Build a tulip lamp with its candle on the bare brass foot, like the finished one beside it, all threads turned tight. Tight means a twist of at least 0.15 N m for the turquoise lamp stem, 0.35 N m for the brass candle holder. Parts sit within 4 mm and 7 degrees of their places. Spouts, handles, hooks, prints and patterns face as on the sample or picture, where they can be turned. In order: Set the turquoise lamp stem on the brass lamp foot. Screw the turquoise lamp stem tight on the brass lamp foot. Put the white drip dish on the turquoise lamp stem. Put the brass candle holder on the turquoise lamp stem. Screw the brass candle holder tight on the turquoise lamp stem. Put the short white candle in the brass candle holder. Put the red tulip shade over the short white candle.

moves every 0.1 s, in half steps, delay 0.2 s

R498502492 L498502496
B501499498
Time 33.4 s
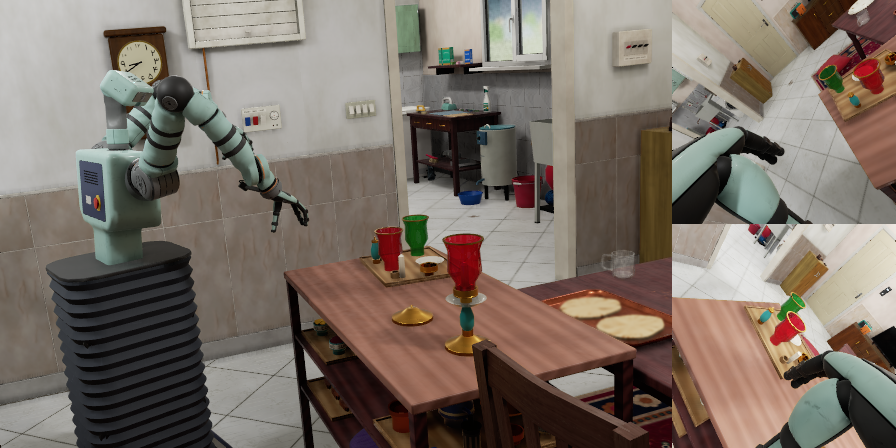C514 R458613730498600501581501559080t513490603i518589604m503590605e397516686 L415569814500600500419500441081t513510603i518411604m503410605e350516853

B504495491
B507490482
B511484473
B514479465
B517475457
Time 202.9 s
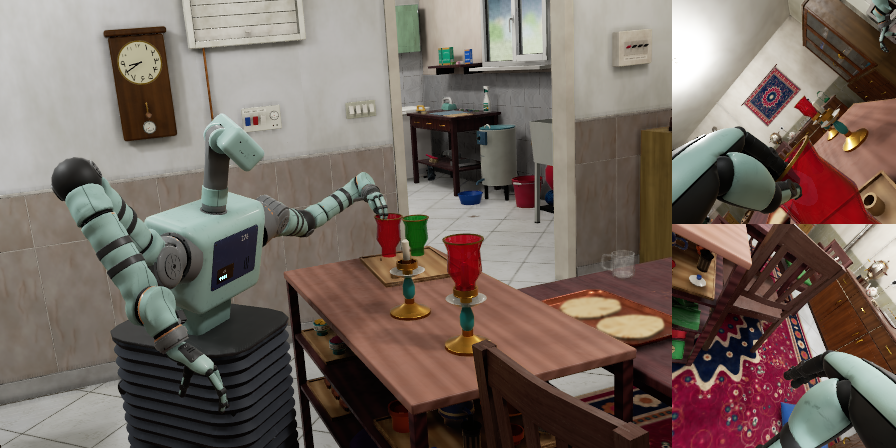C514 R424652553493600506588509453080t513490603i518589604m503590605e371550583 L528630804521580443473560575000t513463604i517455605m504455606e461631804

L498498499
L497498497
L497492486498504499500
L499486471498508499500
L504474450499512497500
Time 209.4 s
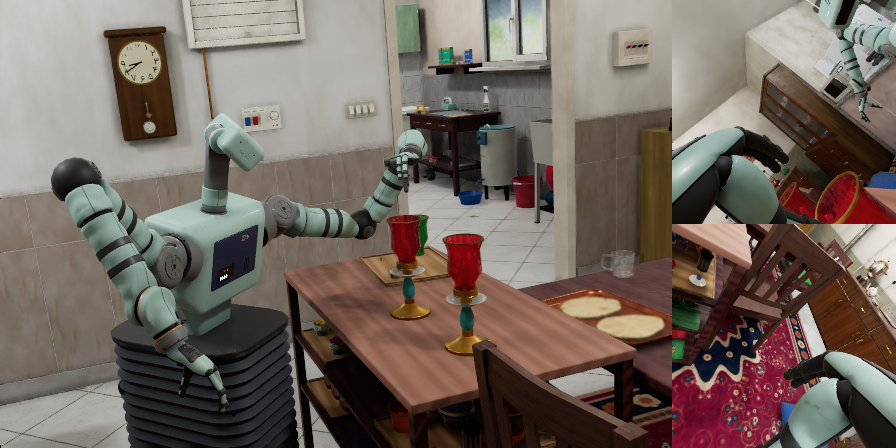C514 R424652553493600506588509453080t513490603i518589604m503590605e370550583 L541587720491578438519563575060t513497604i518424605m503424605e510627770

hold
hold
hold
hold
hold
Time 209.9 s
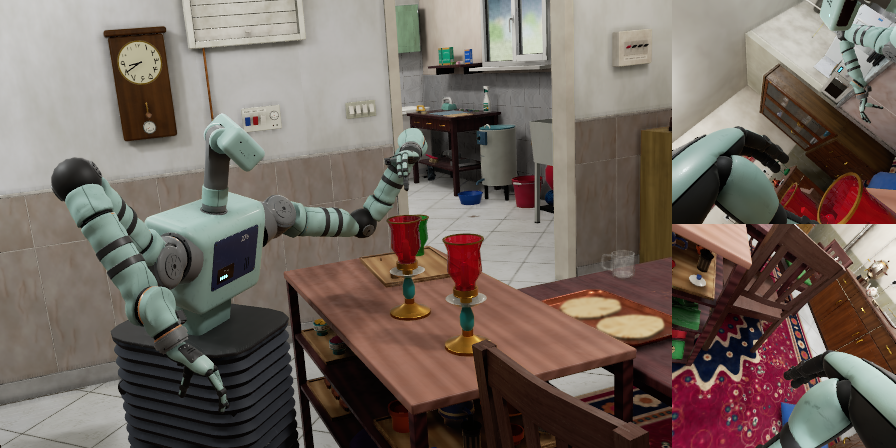C514 R424652553493600506588509453080t513490603i518589604m503590605e370549583 L541586720491578438519563575061t513498604i518424605m503424605e510627770

hold
hold
hold
hold
hold
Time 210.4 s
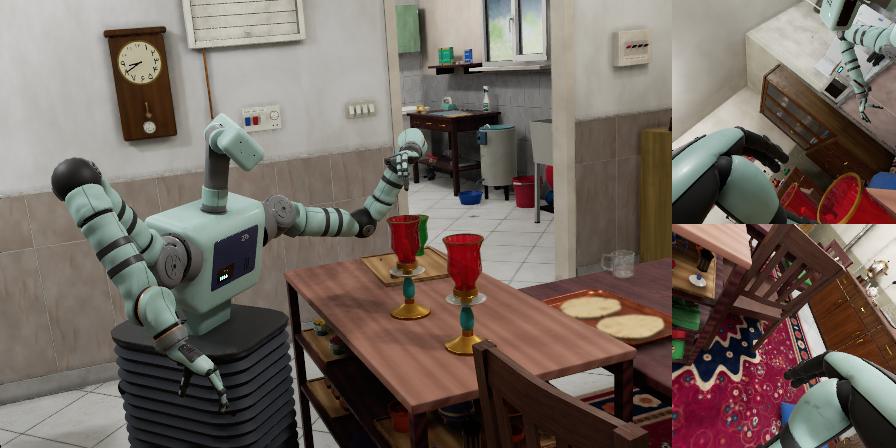C514 R424652553493600506588509453080t513490603i518589604m503590605e370549583 L541586720491578438519563575061t513498604i518424605m503424605e510627770

done
